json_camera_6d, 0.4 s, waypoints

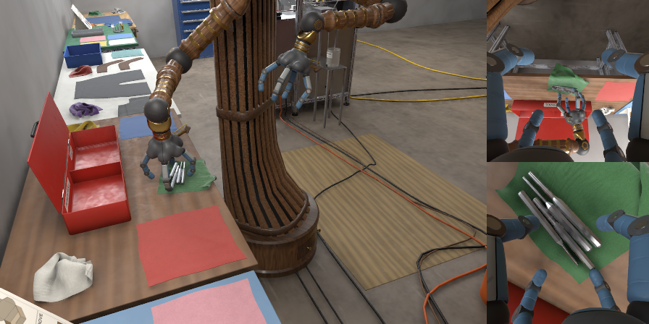R -271 43 1344, 2 74 67, 7 67 -74, 121, tips 0 -70 179, 70 0 179, 0 70 179, -70 0 179. L 142 -255 1388, -38 87 32, 87 45 -21, 139, tips 0 80 179, 79 0 179, 0 -79 179, -79 0 179. Base. Camera 1599, -3 -86 -51
{"right": {"position": [-0.271, 0.043, 1.344], "rotation": [0.997, -0.063, 0.042, 0.074, 0.671, -0.737], "gripper": 0.121, "thumb": [0.000, -0.070, 0.179], "index": [0.070, 0.000, 0.179], "middle": [0.000, 0.070, 0.179], "ring": [-0.070, 0.000, 0.179]}, "left": {"position": [0.142, -0.255, 1.388], "rotation": [0.328, -0.198, 0.924, 0.866, 0.454, -0.211], "gripper": 0.139, "thumb": [0.000, 0.080, 0.179], "index": [0.079, 0.000, 0.179], "middle": [0.000, -0.079, 0.179], "ring": [-0.079, 0.000, 0.179]}, "base": [0.000, 0.000, 0.000]}

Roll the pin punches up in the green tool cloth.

{"right": {"position": [-0.271, 0.032, 1.363], "rotation": [0.997, -0.064, 0.042, 0.074, 0.674, -0.735], "gripper": 0.120, "thumb": [0.000, -0.070, 0.179], "index": [0.070, 0.000, 0.179], "middle": [0.000, 0.069, 0.179], "ring": [-0.070, 0.000, 0.179]}, "left": {"position": [0.142, -0.256, 1.388], "rotation": [0.328, -0.197, 0.924, 0.866, 0.453, -0.211], "gripper": 0.140, "thumb": [0.000, 0.080, 0.179], "index": [0.080, 0.000, 0.179], "middle": [0.000, -0.079, 0.179], "ring": [-0.080, 0.000, 0.179]}, "base": [0.000, 0.000, 0.000]}
